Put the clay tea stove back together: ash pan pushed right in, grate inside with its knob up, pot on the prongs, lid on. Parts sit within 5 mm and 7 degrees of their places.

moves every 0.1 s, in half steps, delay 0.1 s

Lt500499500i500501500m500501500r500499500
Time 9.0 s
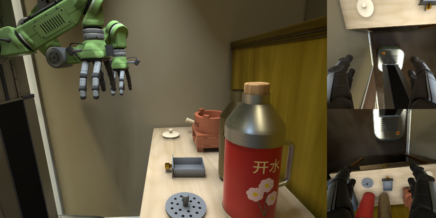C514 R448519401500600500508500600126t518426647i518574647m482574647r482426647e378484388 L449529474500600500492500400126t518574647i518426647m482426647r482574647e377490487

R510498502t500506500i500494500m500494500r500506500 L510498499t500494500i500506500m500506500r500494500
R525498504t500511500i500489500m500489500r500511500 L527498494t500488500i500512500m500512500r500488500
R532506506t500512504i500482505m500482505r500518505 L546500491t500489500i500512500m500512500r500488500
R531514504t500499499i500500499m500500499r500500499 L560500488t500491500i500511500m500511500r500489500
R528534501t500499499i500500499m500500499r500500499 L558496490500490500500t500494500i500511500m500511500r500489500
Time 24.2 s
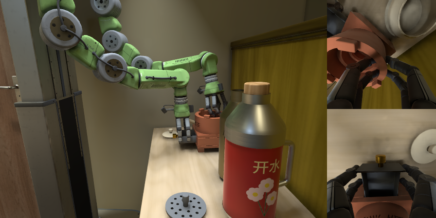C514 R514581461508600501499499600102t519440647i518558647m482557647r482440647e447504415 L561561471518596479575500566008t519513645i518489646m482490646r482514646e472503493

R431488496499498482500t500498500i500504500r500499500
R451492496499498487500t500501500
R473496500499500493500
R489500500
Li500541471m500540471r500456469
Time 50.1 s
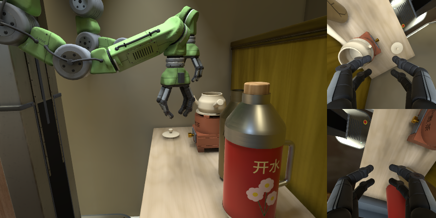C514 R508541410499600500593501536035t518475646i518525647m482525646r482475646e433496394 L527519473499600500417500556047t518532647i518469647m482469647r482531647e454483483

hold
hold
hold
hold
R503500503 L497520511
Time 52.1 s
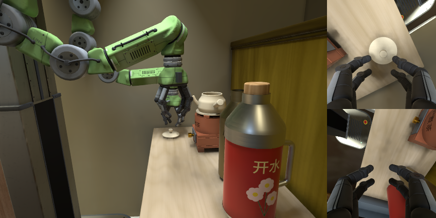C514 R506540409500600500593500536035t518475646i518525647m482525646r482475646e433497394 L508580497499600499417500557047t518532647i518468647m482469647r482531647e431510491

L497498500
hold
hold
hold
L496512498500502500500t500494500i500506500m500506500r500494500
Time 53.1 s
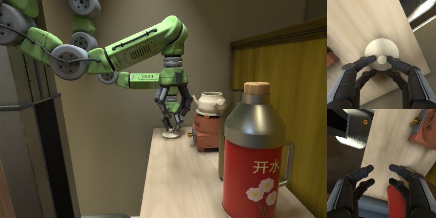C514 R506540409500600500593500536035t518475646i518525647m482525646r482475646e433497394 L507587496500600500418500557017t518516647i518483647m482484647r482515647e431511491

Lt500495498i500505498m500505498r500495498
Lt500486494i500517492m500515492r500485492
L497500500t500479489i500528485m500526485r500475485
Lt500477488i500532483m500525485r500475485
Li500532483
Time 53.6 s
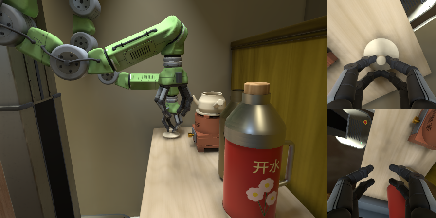C514 R506540409500600500593500536035t518475646i518525647m482525646r482475646e433497394 L507587496500600500418500557013t518513646i518484646m482495642r482505642e431511491

L499494501m500521488r500478488
L499478501
L499462499r500479488
L509450495
L519442491
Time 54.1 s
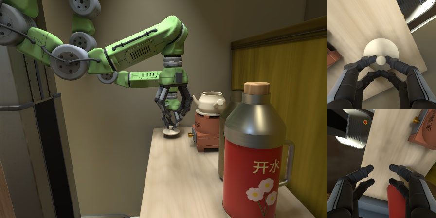C514 R506540409500600500593500536035t518475646i518525647m482525646r482475646e433497394 L508580496500600500418500557013t518513646i518484646m482495643r482505643e431510491

L532424484
L539406480
L541396479500500500500
L536394480
L532394479
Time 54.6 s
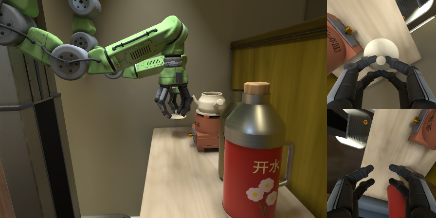C514 R506540409499600500593500536035t518475646i518525647m482525646r482475646e433497394 L517555491500600500418500557013t518513646i518484646m482495643r482505643e441503490

L532394479
L534394477
L535396473
Re503502500 L543404464e556428487
L553414454
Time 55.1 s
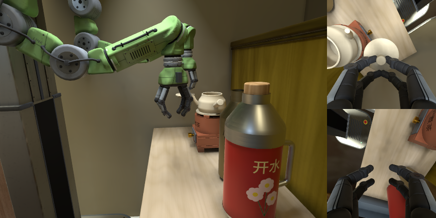C514 R506540409499600500593500536035t518475646i518525647m482525646r482475646e433497394 L528528484500600500418500557013t518513646i518484646m482495643r482505643e454488487

Re503502500 L565438443e569434475
L574464435
L578490431
L575510437
L554520453
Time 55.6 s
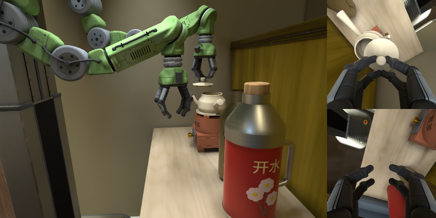C514 R506541409500600500593500536035t518475646i518525647m482525646r482475646e433497394 L548520467499600500418499557013t518513646i518484646m482495643r482505643e474475479

L534518472
L513512488
hold
hold
hold
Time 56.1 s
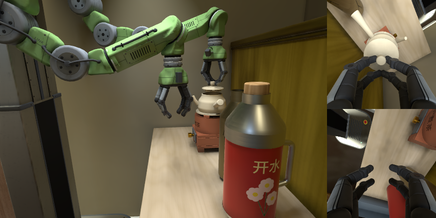C514 R506540409500600500593500536035t518475646i518525647m482525646r482475646e433497394 L552523463500600500418500557013t518513646i518484646m482495643r482505643e478474477

hold
hold
L499500501
hold
hold
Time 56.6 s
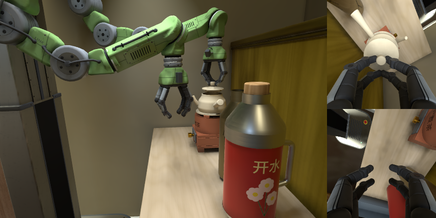C514 R506541409499600500593500536035t518475646i518525647m482525646r482475646e433497394 L553523463500600500418500557013t518513646i518484646m482495643r482505643e478474477

hold
L496506501
L494514503
L494516503
L494514503
L496514501
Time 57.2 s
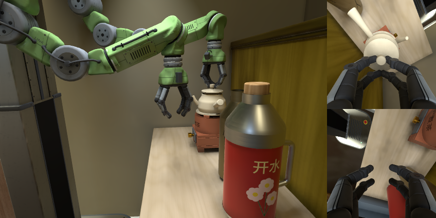C514 R506540409500600500593500536035t518475646i518525647m482525646r482475646e433497394 L552527464500600500418500557013t518513646i518484646m482495643r482505643e477476478

L496512501t500479490i500533482
hold
L497500500
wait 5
L496496501
hold
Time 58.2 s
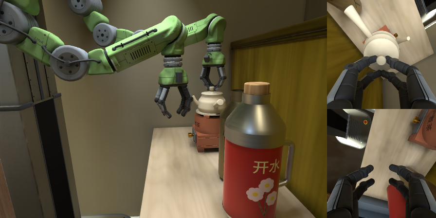C514 R506540409500600500593500536035t518475646i518525647m482525646r482475646e433497394 L552528464500600500418500557013t518513646i518484646m482495643r482505643e477477478

hold
hold
Lt500489496i500518493m500511495r500489495
L497496500t500501500i500501500m500501500r500499500
Li500499500m500499500r500501500
L497494500t500501500i500498500m500499500r500501500
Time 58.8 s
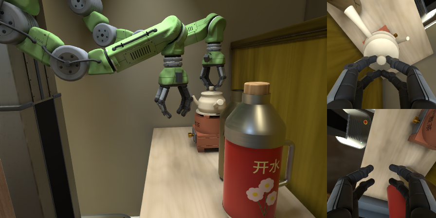C514 R506540409500600500593500536035t518475646i518525647m482525646r482475646e433497394 L552528464500600500418500557017t518516647i518483647m482493644r482506644e476477478

L497480500t500501499i500498499m500499499r500502499
L494462503t500502499i500498499m500498499
L484448512t500509499i500492499m500488501r500512501
L468446524t500514500i500487500m500481503r500519503
L446456544t500517500i500483500m500476503r500524503
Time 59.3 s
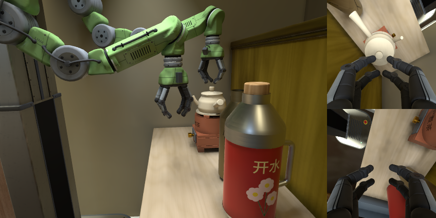C514 R506541409499600500593500536035t518475646i518525647m482525646r482475646e433497394 L549518466501600500418501557033t518524646i518475646m482483644r482516644e474475479

L427470562t500517500i500482500m500476502r500524502
L418482567t500513500i500486500m500482501r500519501
L421488565i500492500m500488500
L440492550
L460496534
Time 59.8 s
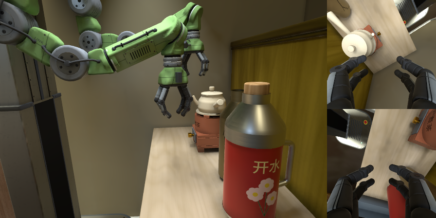C514 R506540409500600500593500536035t518475646i518525647m482525646r482475646e433497394 L530513482501600499418501557069t518542646i518457646m482458646r482542647e457477487

L479498516m500499500
L494500505
hold
L497500500
hold
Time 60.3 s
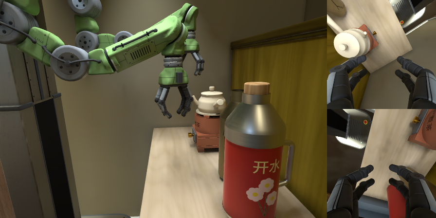C514 R506541409499600500593500536035t518475646i518525647m482525646r482475646e433497394 L528513484500600500418500557069t518543646i518457646m482457646r482542646e455476487

hold
hold
hold
hold
hold
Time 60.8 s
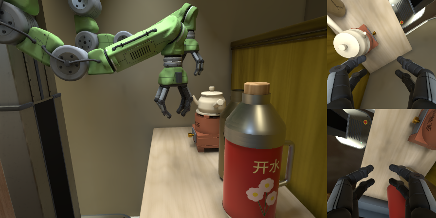C514 R506540409500600500593500536035t518475646i518525647m482525646r482475646e433497394 L528513484500600500418500557069t518543646i518457646m482457646r482542646e455476487

hold
hold
hold
hold
hold
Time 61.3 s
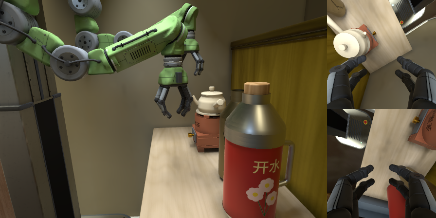C514 R506540409500600500593500536035t518475646i518525647m482525646r482475646e433497394 L528513484500600500418500557069t518543646i518457646m482457646r482542646e455476487

done
